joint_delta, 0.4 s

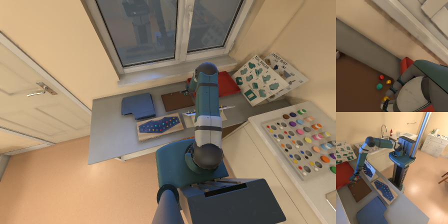R joints 15 67 87 -11 0, 672 -153 73, 0 0 -100, 96 -26 0, 2, tips 15 34 125, 16 57 126, 7 43 68. Torso joints 778. Base. Camera 6 160 934, 50 -9 -86, -19 -98 0

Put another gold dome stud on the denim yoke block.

R430436659407503499t501506498i501493498m500500501
